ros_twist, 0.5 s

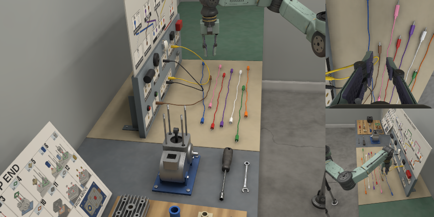R 721 -100 137, 0 0 -100, -99 -13 0, 26. Base. Camera 513 1501 812, 24 -82 -52, -97 -23 -8

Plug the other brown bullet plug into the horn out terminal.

twist: {linear: {x: -0.064, y: 0.128, z: -0.092}, angular: {x: 0.00, y: 0.00, z: 0.00}}
gripper: {position: 0.020}
cmd_vel: {linear: {x: 0.000, y: 0.000}, angular: {z: 0.000}}
